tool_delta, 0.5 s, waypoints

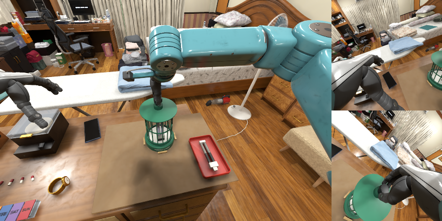R -28 287 386, 0 100 -1, -13 1 99, 24, tips 15 27 124, 24 66 125, 6 66 125. L -304 234 280, 37 92 14, 34 0 -94, 96, tips 14 27 114, 21 -121 115, 4 -122 116. Base. Head -17 42. Camera 536, 0 67 75, 100 0 0

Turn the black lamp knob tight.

R499500500499500632485t502515496i499492498m500492497 L500500500500500500499t501500500i500501500m500500500 E500500
